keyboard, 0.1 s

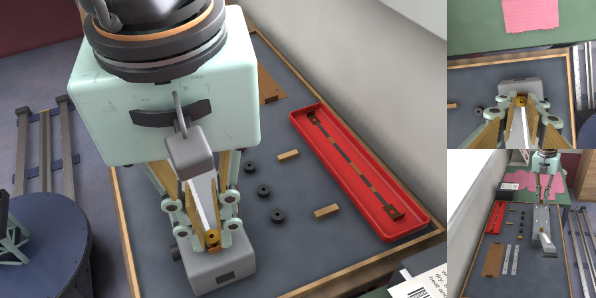R -55 359 219, 0 100 0, -100 0 -10, 19. Camera 1245, -8 72 69, 99 11 0

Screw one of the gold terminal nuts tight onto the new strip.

> e7 x19
